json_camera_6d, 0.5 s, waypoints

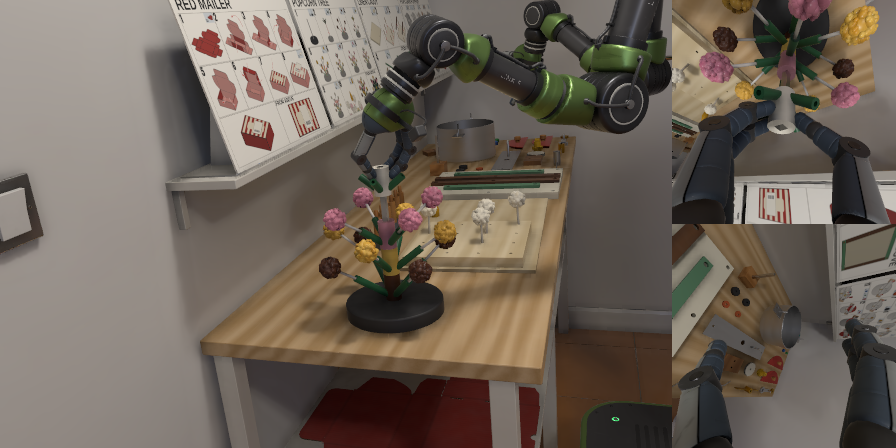R 507 -437 1916, -38 33 87, -37 -91 19, 126, tips 0 -75 146, 12 74 147, -12 74 147. L 77 -93 1094, -6 77 64, -87 27 -41, 20, tips 0 18 144, 12 -18 145, -12 -20 146. Base. Camera 507, -12 -95 -29
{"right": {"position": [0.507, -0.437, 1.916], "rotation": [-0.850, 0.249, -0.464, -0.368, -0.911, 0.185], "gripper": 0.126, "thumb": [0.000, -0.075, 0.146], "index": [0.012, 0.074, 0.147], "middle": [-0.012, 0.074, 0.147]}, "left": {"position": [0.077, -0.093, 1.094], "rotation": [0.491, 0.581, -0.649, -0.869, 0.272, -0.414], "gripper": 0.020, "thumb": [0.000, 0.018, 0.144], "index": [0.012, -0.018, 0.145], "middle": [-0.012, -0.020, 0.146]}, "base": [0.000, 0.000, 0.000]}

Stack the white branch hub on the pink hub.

{"right": {"position": [0.507, -0.437, 1.916], "rotation": [-0.850, 0.250, -0.464, -0.369, -0.911, 0.185], "gripper": 0.126, "thumb": [0.000, -0.075, 0.146], "index": [0.012, 0.074, 0.147], "middle": [-0.012, 0.074, 0.147]}, "left": {"position": [0.084, -0.049, 1.108], "rotation": [0.491, 0.581, -0.649, -0.869, 0.271, -0.414], "gripper": 0.005, "thumb": [0.000, -0.002, 0.135], "index": [0.012, 0.001, 0.139], "middle": [-0.012, 0.001, 0.137]}, "base": [0.000, 0.000, 0.000]}
